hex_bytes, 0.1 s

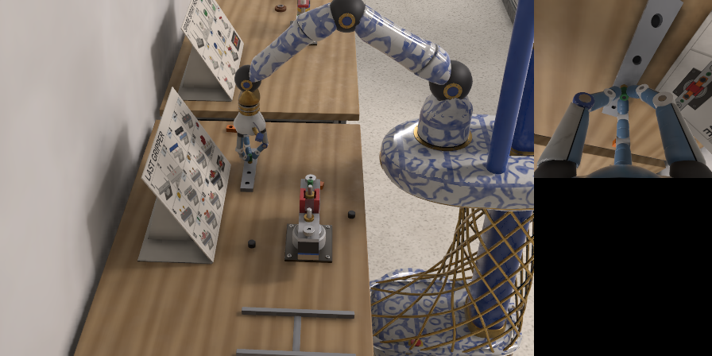R -69 1249 1793, 0 100 1, -98 -1 19, 11, tips 0 -12 147, 13 7 147, -11 7 148. Base. Camera 2142, -1 60 80, 100 2 0

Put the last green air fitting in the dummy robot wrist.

800800800800800800FFF8008327E47CD7E27D882D7E37D9800800800
